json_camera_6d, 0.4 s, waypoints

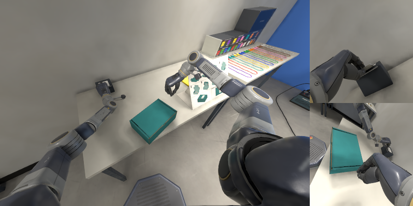R 106 -57 661, 1 69 72, -98 14 -13, 0, tips 14 39 124, 21 49 125, 4 49 125, -13 51 122, -28 53 110. L -388 -126 804, -44 -22 87, 25 90 35, 0, tips 15 -41 123, 21 -53 125, 4 -53 125, -12 -50 121, -28 -51 109. Base. Camera 1390, 0 -67 -75
{"right": {"position": [0.106, -0.057, 0.661], "rotation": [0.189, 0.708, -0.681, -0.982, 0.142, -0.125], "gripper": 0.000, "thumb": [0.014, 0.039, 0.124], "index": [0.021, 0.049, 0.125], "middle": [0.004, 0.049, 0.125], "ring": [-0.013, 0.051, 0.122], "little": [-0.028, 0.053, 0.110]}, "left": {"position": [-0.388, -0.126, 0.804], "rotation": [0.863, -0.372, 0.340, 0.250, 0.902, 0.353], "gripper": 0.000, "thumb": [0.015, -0.041, 0.123], "index": [0.021, -0.053, 0.125], "middle": [0.004, -0.053, 0.125], "ring": [-0.012, -0.050, 0.121], "little": [-0.028, -0.051, 0.109]}, "base": [0.000, 0.000, 0.000]}

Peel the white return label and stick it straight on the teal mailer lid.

{"right": {"position": [0.106, -0.057, 0.660], "rotation": [0.189, 0.708, -0.680, -0.982, 0.142, -0.125], "gripper": 0.000, "thumb": [0.014, 0.043, 0.123], "index": [0.022, 0.050, 0.125], "middle": [0.004, 0.049, 0.125], "ring": [-0.013, 0.051, 0.122], "little": [-0.028, 0.053, 0.110]}, "left": {"position": [-0.393, -0.165, 0.770], "rotation": [0.864, -0.374, 0.339, 0.251, 0.901, 0.354], "gripper": 0.000, "thumb": [0.016, -0.050, 0.120], "index": [0.020, -0.047, 0.122], "middle": [0.004, -0.051, 0.123], "ring": [-0.012, -0.049, 0.121], "little": [-0.028, -0.051, 0.109]}, "base": [0.000, 0.000, 0.000]}
